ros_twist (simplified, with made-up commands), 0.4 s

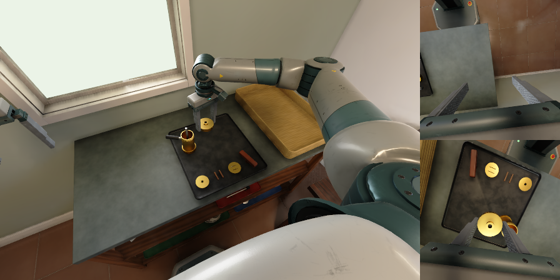R 616 -252 161, 0 0 -100, -21 98 0, 68. L 640 335 288, 0 0 -100, 0 100 0, 128. Base. Head -26 52. Camera 125 -35 729, 56 -27 -79, -44 -90 0

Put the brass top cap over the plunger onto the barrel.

right_twist: {linear: {x: 0.035, y: 0.146, z: 0.028}, angular: {x: -0.01, y: -0.01, z: 0.92}}
right_gripper: {position: 0.058}
left_twist: {linear: {x: 0.000, y: 0.002, z: -0.001}, angular: {x: 0.00, y: 0.00, z: 0.00}}
left_gripper: {position: 0.128}
cmd_vel: {linear: {x: 0.000, y: 0.000}, angular: {z: 0.000}}
head: {pan: 0.00, tilt: 0.00}
